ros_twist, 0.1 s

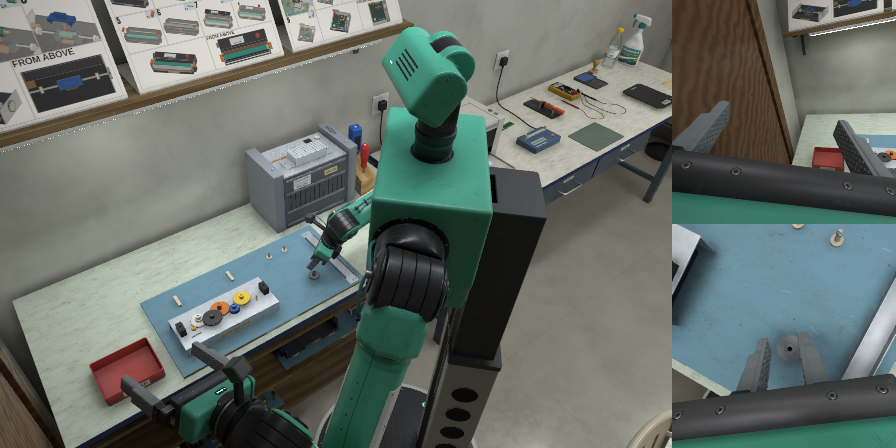R 345 -298 82, 46 -6 -89, -12 -99 0, 29. L 397 465 624, 89 -45 -7, -44 -82 -38, 110. Base. Camera 101 849 1278, 11 -74 -66, -99 -17 2

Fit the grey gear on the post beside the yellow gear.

right_twist: {linear: {x: -0.004, y: -0.006, z: -0.017}, angular: {x: 0.00, y: 0.00, z: 0.00}}
right_gripper: {position: 0.029}
left_twist: {linear: {x: 0.000, y: 0.000, z: 0.000}, angular: {x: 0.00, y: 0.00, z: 0.00}}
left_gripper: {position: 0.110}
cmd_vel: {linear: {x: 0.000, y: 0.000}, angular: {z: 0.00}}
